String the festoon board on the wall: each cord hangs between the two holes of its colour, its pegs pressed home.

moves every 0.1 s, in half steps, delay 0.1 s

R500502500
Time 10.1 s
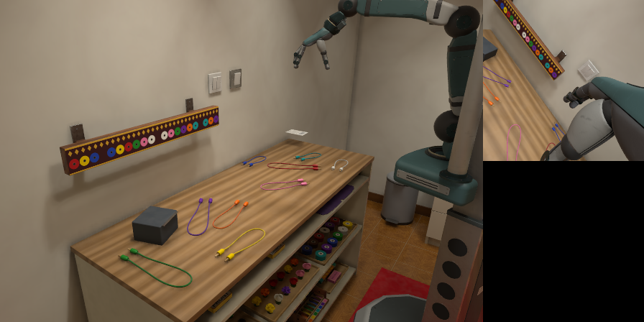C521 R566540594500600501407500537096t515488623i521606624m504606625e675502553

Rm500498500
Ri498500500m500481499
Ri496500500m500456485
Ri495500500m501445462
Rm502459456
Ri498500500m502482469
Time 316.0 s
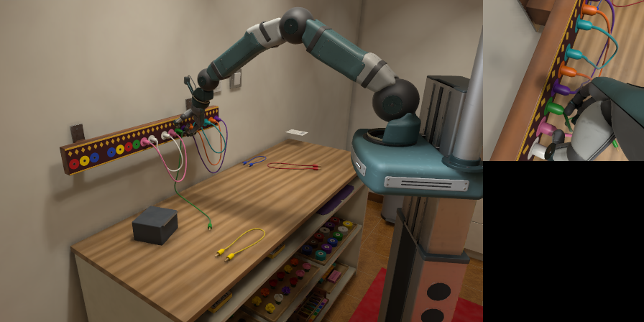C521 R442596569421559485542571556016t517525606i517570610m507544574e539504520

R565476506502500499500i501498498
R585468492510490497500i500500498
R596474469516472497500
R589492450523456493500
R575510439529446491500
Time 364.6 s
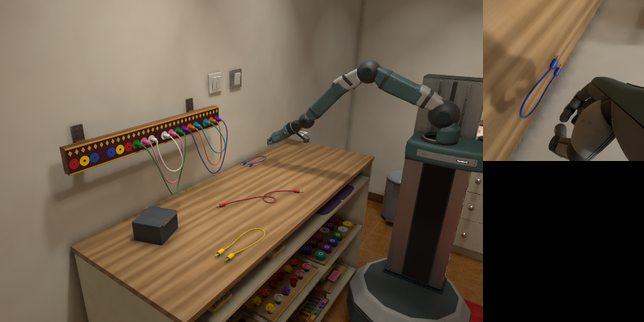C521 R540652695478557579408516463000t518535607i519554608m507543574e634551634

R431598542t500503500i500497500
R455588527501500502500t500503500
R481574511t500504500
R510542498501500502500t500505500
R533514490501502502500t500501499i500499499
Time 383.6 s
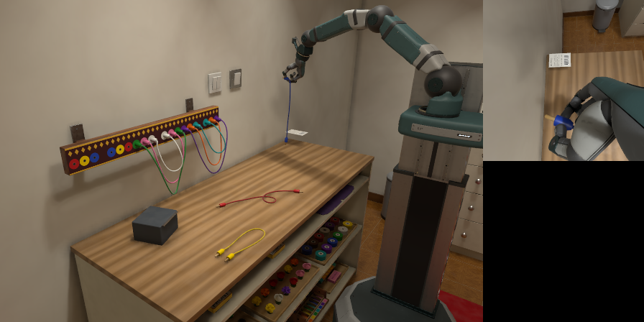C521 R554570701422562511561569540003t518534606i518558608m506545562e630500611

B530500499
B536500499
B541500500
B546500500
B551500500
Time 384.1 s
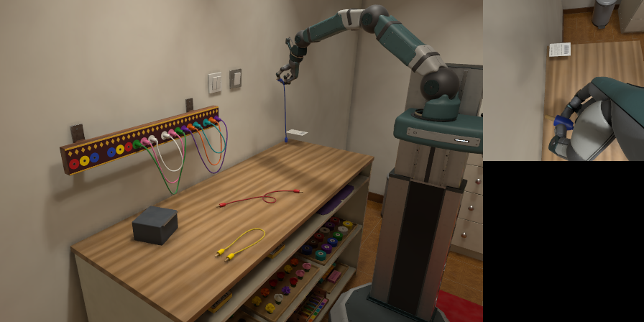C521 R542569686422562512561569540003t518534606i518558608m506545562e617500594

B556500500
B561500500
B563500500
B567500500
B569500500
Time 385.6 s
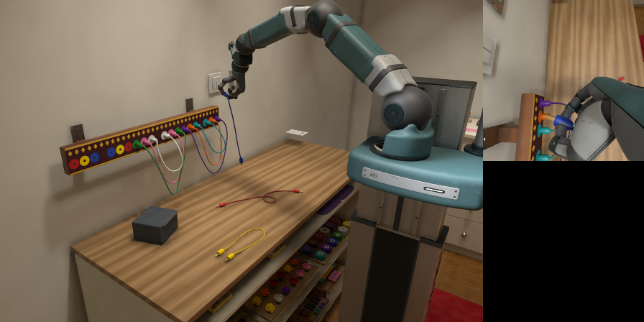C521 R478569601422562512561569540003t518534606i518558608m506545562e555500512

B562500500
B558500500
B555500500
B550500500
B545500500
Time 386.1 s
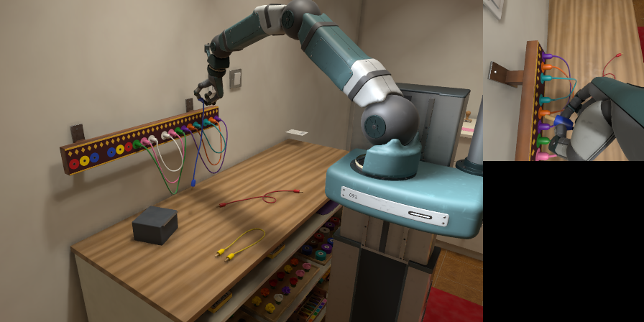C521 R458569575422562512561569540003t518534606i518558608m506545562e535500485

B539500500
B533500500
B528500500
B522500500
B516500500
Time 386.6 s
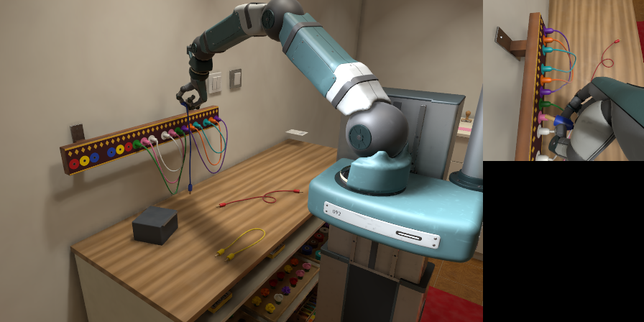C521 R446569559422562512561569540003t518534606i518558608m506545562e523500469

B509500500
B503500498
B500500487
B500500470
R503502501 B500500453
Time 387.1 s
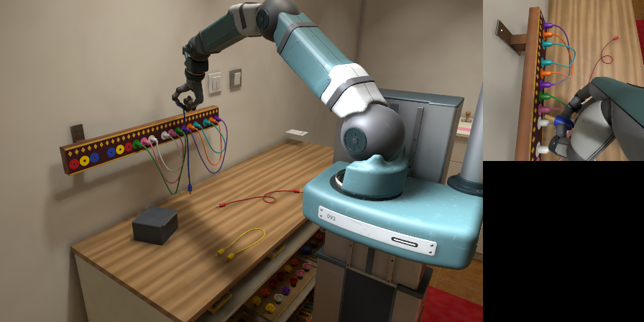C521 R445569557422562513561569539003t518534606i518558608m506545562e521500466

R503502501500502500500 B500500442
R502502503 B500500439
B500500444
B500500456
R499502498 B500500473
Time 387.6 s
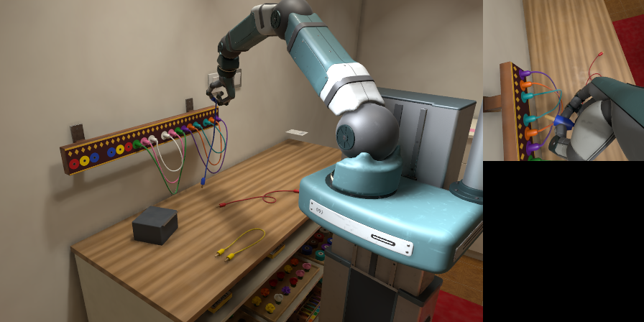C521 R475569580427562528568569526003t518534606i518558608m506545562e530500476

R499502498
R497502500
hold
hold
hold
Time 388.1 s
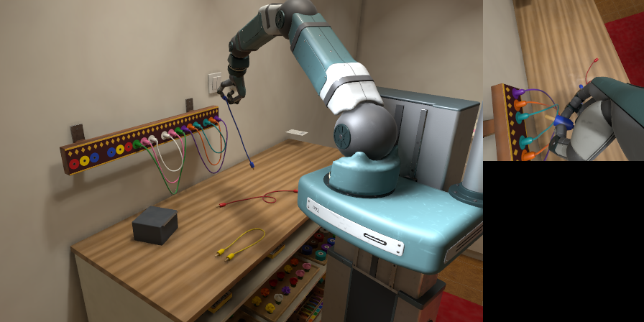C521 R482569584428562532569569522003t518534606i518558608m506545562e532500477

hold
hold
hold
R482506481500496500500
R461510462500492500500
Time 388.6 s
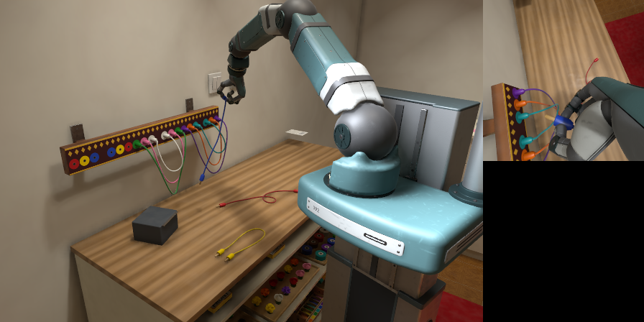C521 R482569584428562532569569523003t518534606i518558608m506545562e532500477

R442514442500488500500
R428518425500484500500
R417520415500482500500
R412520412499480498500
R409522411499480498500
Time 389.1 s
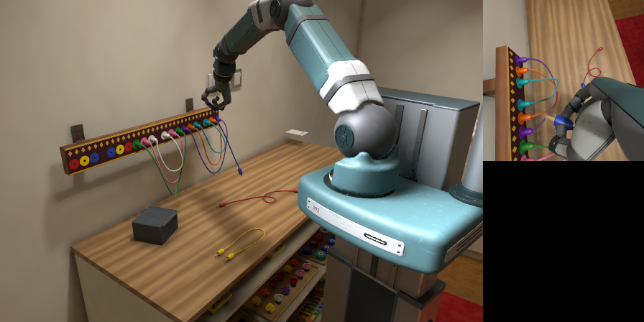C521 R466573567425561523566569531003t518534606i518558608m506545562e528494470

R408520410499480498500
R411522410499480498500
R411522410499478498500
R408520410500478500500t502511495i502490495
R408520410500478500500
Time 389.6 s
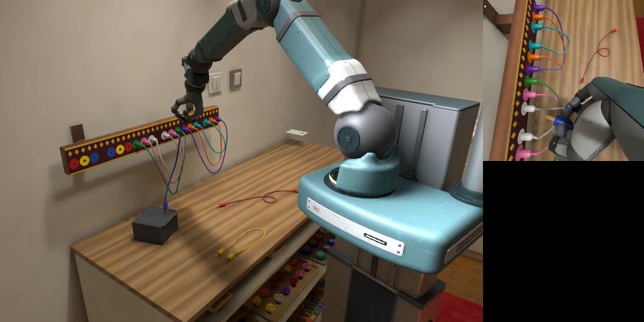C521 R442578543422562508559569542003t518534606i518558608m506545562e519492461

R410522409499478498500
R410522409499478498500
R408520410500480500500
R407520408500480500500
R410522409500480500500
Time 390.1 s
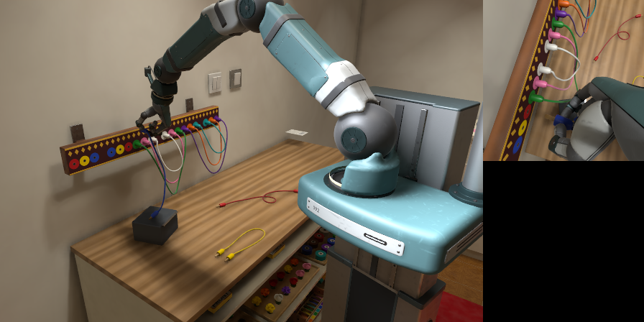C521 R418583518423563492550569553003t518534606i519559608m506545562e508495454

R411520410500480500500
R415520415500480500500
R422518421500482500500
R439514439500488500500
R459510456500492500500
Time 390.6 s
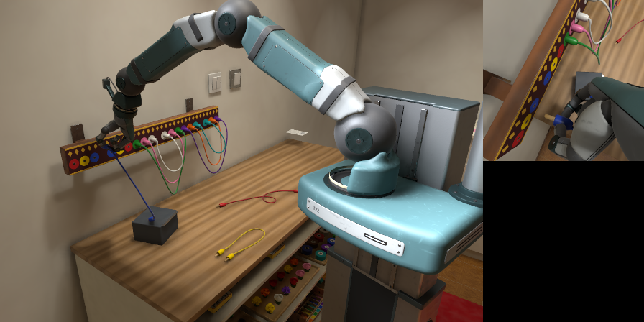C521 R396588495426563478540568561003t518534606i519559608m506545562e497503448

R478506477
R491504492501498502500
hold
R500502500500500500500
hold
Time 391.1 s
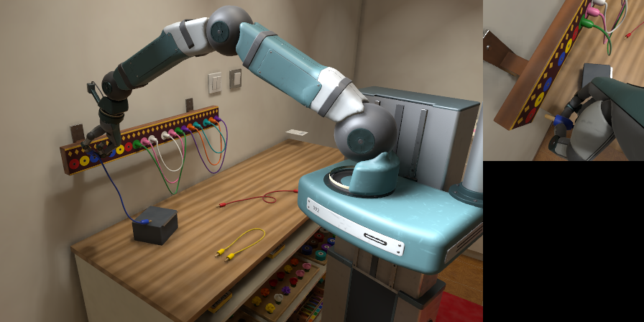C521 R390589489426563475537569563003t518534606i519559608m506545562e494506446

hold
R501502502
hold
hold
R502524509500502500500
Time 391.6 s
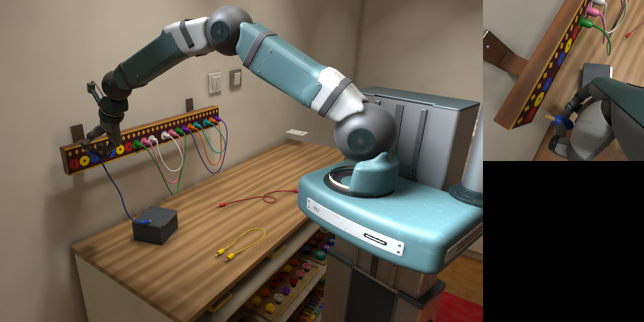C521 R390589489426563475537569562003t518534606i519559608m506545562e494506446

R505544522
R515534537500506500500
R532510551500510500500
R563506557500514500500
R579514559500514500500
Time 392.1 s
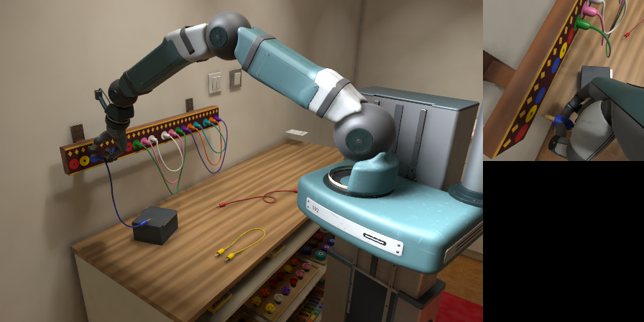C521 R393595496425563478540569561003t518534606i519559608m506545562e494508449

R550522565500512500500
R509526565500510500500
R481524552
R475514536
R484506518
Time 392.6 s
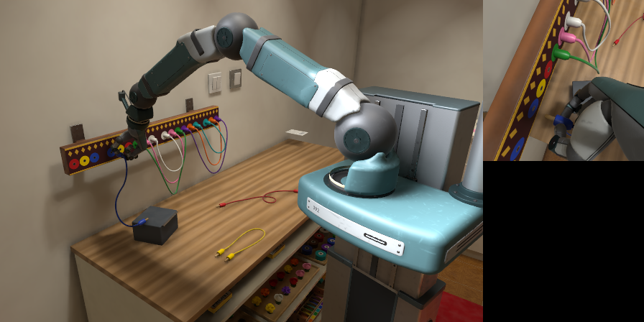C521 R402599511424563485546569556003t518534606i519559608m506545562e496510456

hold
hold
hold
hold
hold
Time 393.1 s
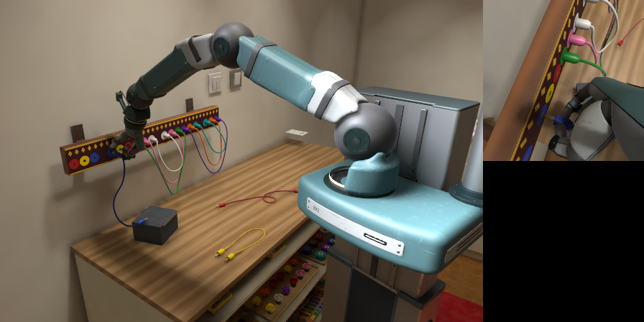C521 R399600514424563486546569557003t518534606i519559608m506545562e495513457

R500504500499500498500
R497506500497500497500
R496504501497500497500
R495502504
R494502505
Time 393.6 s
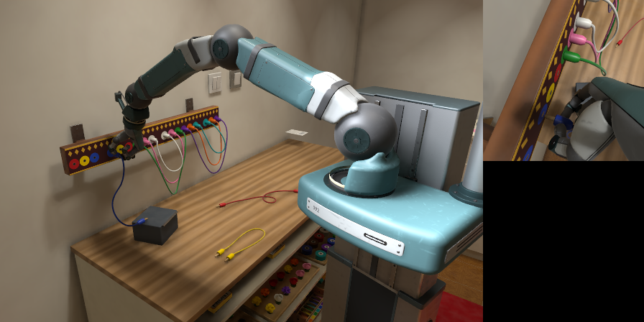C521 R399600514425564485547568556003t518534606i519559608m506545562e495515457

R494502505
R495504504
hold
hold
hold
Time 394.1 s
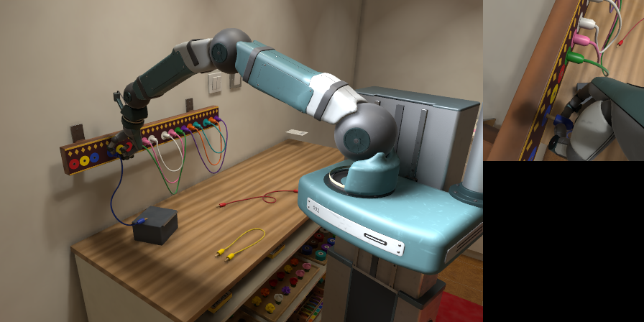C521 R398600515425564485547568556003t518534606i519559608m506545562e494517458

hold
hold
Rt502513493i502487493m500500501
Rt503521487i504480487
R500500503t504525483i506477483
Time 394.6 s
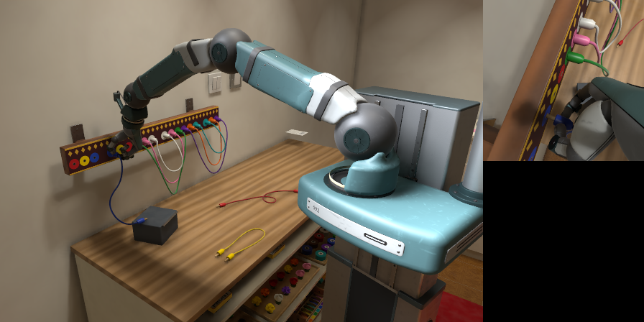C521 R398600515425564485547568556003t518534606i518558608m506545563e494517458

hold
R498500507t504526483i506476483
R496500508m500500499
R493500511i506476482
R489500512
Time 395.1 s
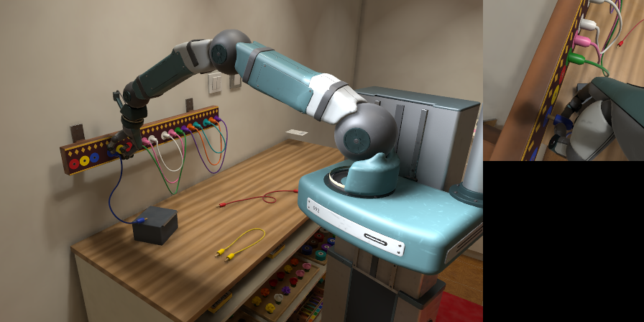C521 R398600515425564485547568556002t518534606i518558608m506545563e494517458

R487500513
R489500512
R489500512
R486500511
R486502511
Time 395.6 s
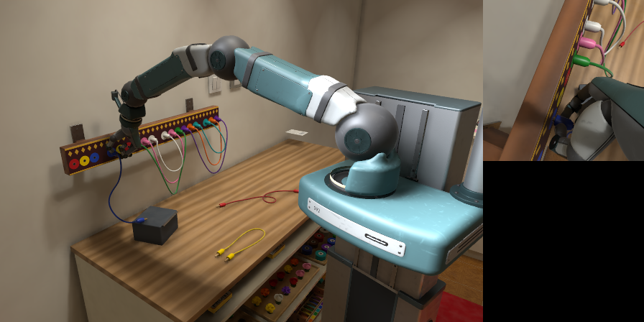C521 R396600516425564485547568556002t518534606i518558608m506545562e493521459

hold
hold
hold
hold
R494500508t505524483i506476482
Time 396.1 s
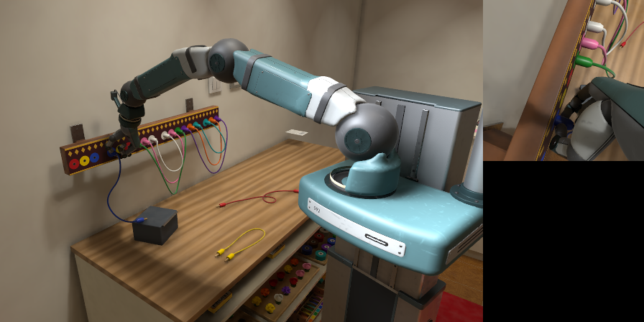C521 R395600517425564485547568556002t517534606i518559608m506545562e492522459

R497502505t502513493i502487493
R501502502t500499500i500499500
Rt500498500i500502500
R500502500t500496500i500504500
Rt499490500i499510499m500499503
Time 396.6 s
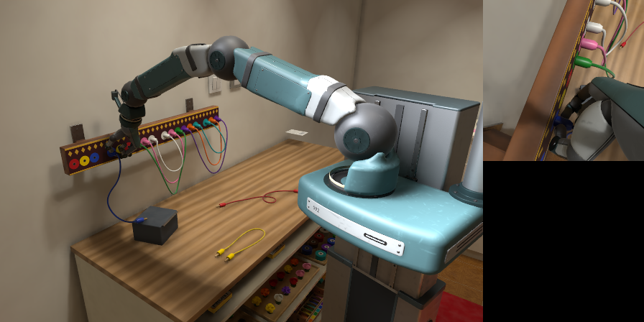C521 R396600517425564485547568556005t517533607i518560609m506545562e493521459

R502502499t500490500i499510498m500498507
Rt500496500i499506499m500499508
R502502499i500501500m500499507
Rt500502500m500500505
hold
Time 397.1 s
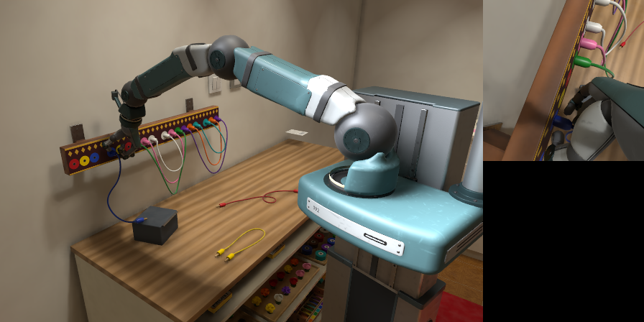C521 R396600517425564485547568556017t517524607i517570608m506543571e493520459

R503500500
R521490501500502500500
R541476500m500500501
R560464497503500500500
R570462494507492499500
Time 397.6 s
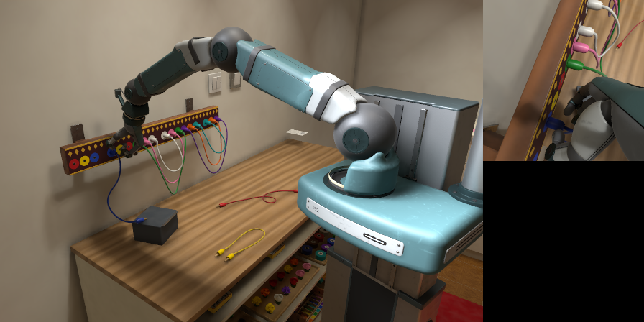C521 R400597517425564486548568555016t517525607i517569608m506543574e495514458

R572474480516472497500
R568492463525454495500
R554510456529444494500
R541520456531444493500
R528524459532444492500
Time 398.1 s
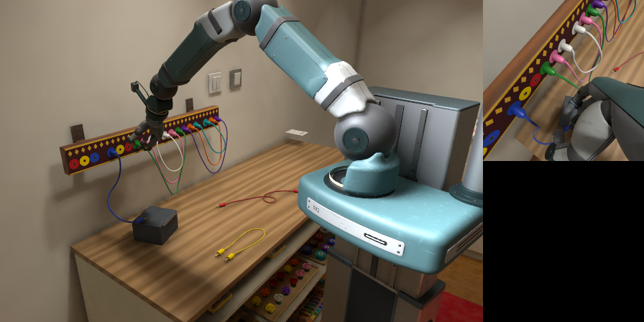C521 R418592509432569476529556578016t517525607i517569608m506543574e507495453

R522526461535444492500
R518530462535444492500
R513530466535446489500
R510530468535446489500
R507532471536448491500
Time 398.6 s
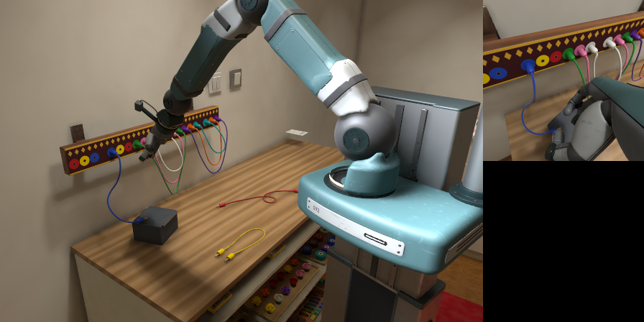C521 R425599499452582470486527595016t517525607i517569608m506543574e510491449

R504532473538448490500
R500534474537448488500
R495534475540450488500
R492534478540450488500
R491534479541450487500
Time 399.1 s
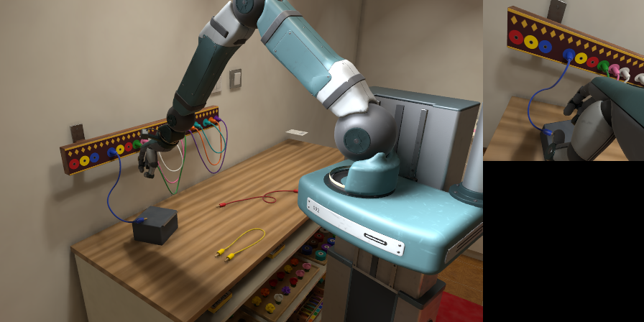C521 R426608492473595484443498582016t517525607i517569608m506543574e507493448

R488534479541452487500
R484536480541452487500
R482536481542452489500
R481534480542454489500
R481534480544454487500
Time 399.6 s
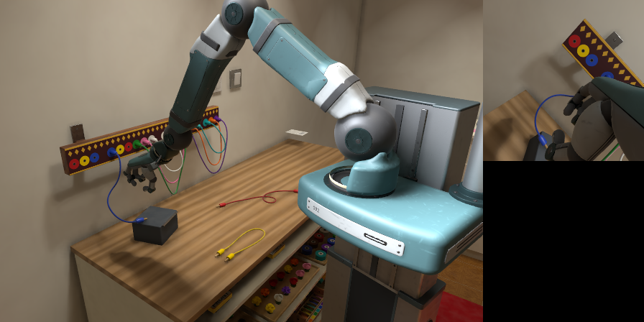C521 R423617488486598513412482544016t517525607i517569608m506543574e501498447

R481536480544454487500
R479536481545456489500
R479536481546456490500
R479538478548456489500
R481538480550458488500
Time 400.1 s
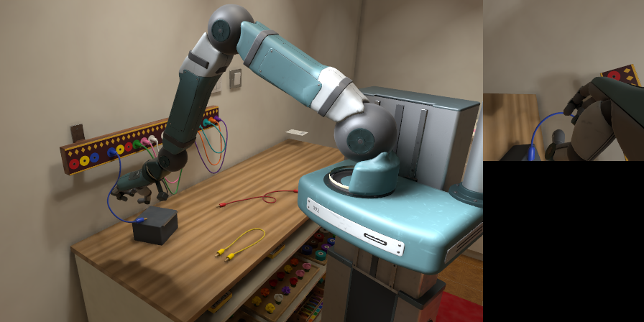C521 R418625484484587547401484496016t517525607i517569608m506543574e494506446

R482538481550458488500
R483540483551460489500
R480542485551462492500
R479546494551466492500
R478550505545472492500
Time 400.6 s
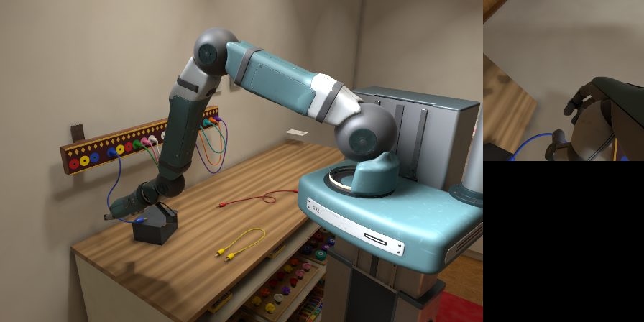C521 R413634480468561573410505457016t517525607i517569608m506543574e486517444

R478546518533482493500
R480538526519492498500
R490522519509498498500
hold
R500502500
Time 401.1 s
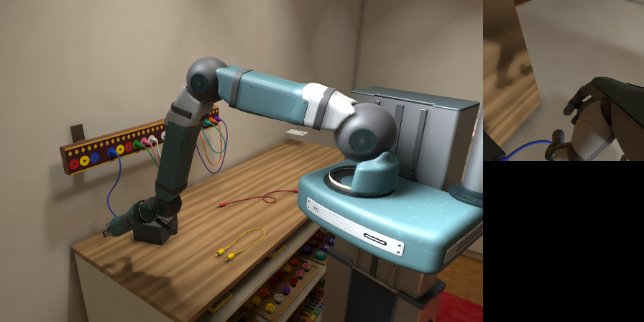C521 R407644485460542581418522448016t517525607i517569608m506543574e482531445

hold
R501502502
R508502506505496491500
R514502514511492478500
R520508525513488466500
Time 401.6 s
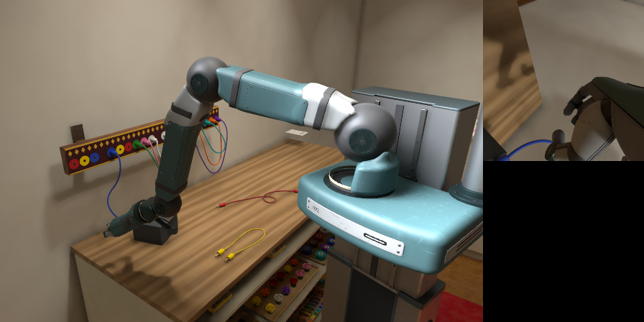C521 R408644485460542582419525447016t517525607i517569608m506543574e482530446

R525514534516482456500
R526516538516478450500
R527516542517474448500
R530518546514470447500
R528518547509468448500
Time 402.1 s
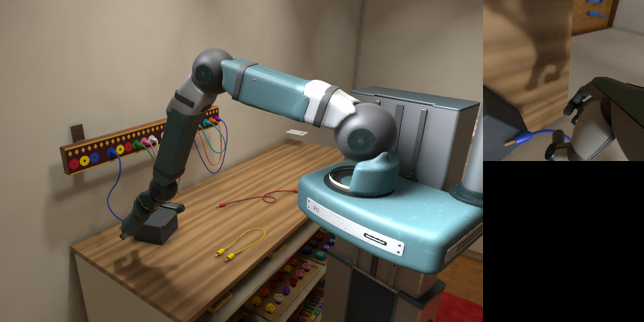C521 R415647494462545581452565441016t517525607i517569608m506543574e486526451

R526518544506470454500
R521516542503472459500
R508518538500480472500
R491518533499488483500
R491514520
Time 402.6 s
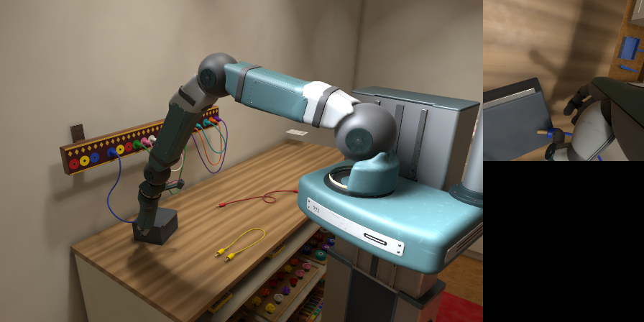C521 R419651504461555574490577437016t517525607i517569608m506543574e487530455

R496506508500498497500
hold
hold
R488508507t500502500i500499500
R477514513t501506498i501494498m500500499
